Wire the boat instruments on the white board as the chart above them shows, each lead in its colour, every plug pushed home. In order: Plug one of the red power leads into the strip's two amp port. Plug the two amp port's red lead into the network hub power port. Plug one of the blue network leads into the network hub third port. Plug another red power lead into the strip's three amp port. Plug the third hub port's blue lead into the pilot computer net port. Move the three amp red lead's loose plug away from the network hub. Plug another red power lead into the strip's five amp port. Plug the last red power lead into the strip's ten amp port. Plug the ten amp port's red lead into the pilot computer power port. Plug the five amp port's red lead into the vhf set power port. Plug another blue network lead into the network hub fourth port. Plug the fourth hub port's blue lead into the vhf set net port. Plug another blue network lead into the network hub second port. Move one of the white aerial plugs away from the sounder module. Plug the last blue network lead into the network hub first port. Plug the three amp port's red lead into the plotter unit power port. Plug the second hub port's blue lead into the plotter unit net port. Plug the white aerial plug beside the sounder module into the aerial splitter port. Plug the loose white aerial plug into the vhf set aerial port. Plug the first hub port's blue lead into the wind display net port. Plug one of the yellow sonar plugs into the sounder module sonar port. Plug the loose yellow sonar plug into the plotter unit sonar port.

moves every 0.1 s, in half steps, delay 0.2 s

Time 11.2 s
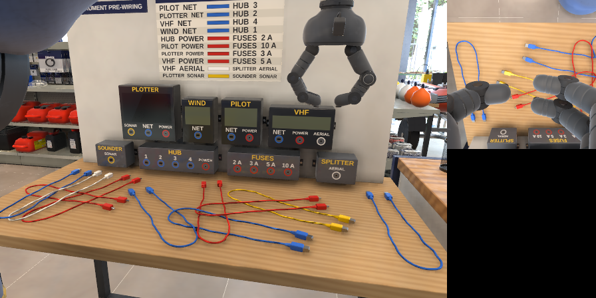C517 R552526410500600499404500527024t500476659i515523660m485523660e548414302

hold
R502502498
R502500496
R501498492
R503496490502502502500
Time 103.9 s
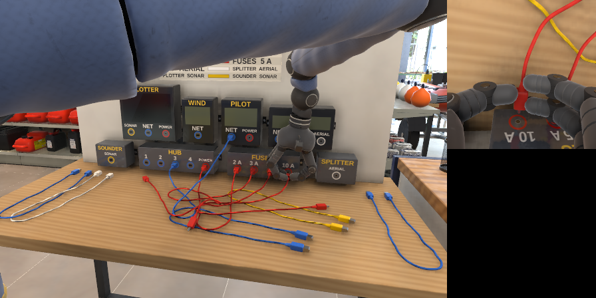C517 R550596486490599513402488516006t500484658i515511659m485515660e564477370

R499498510502500498500
R500500520
R502500524
R502498520
R499496510
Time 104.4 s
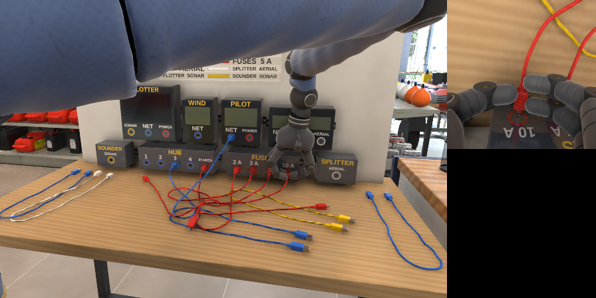C517 R550596489491599514402489516006t500484658i515511659m485515660e563477371

hold
hold
R499496506
R501496512
R501496516
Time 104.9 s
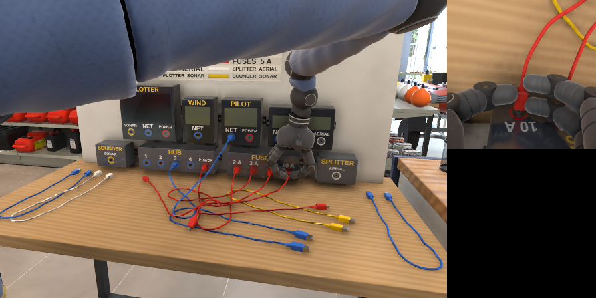C517 R551596491491599514402489516006t500484658i515511659m485515660e562478374

R499496516
R501496516
R501496514
hold
hold
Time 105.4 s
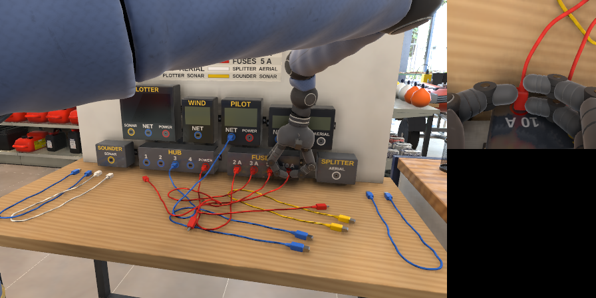C517 R551596493491599514402489516006t500484658i515511659m485515660e561478376

R499498506t500521486i500484491m500481489
R498498500t500511493i500493496m500490494
R498496498t500500499i500504500m500500499
R496492498t500496500i500508501m500504500
R495478494t500495501i500509502m500504500
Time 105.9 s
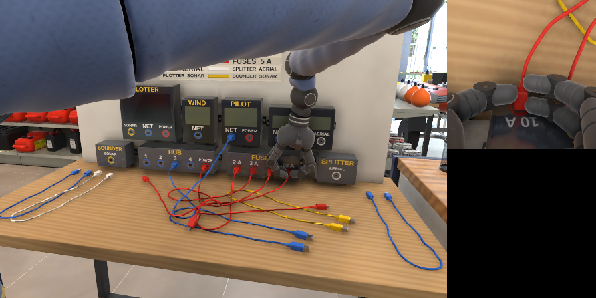C517 R551596493491599514402489516007t500484658i515511659m485515660e561478375

R497464486500502500500i500507502
R501452470500514498500i500503501m500501500e510480473
R506452455498526498500i500501500
R513460443498542496500t500501500i500499500
R520472436495558494500
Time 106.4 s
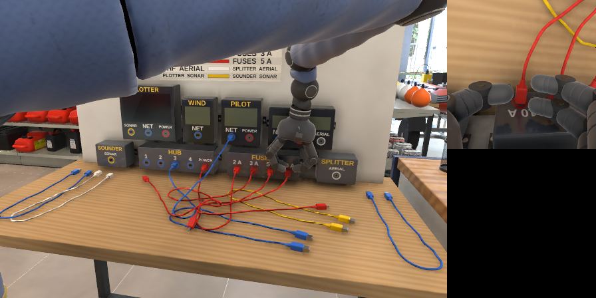C517 R551589489493599515403489522018t500479659i515520660m485519660e562475371

R524482432493570495500
R524486434492576497500e513502467
R524492432492578497500e510502475
R524498430492578497500e508506481
R524508432492570497500e507504483
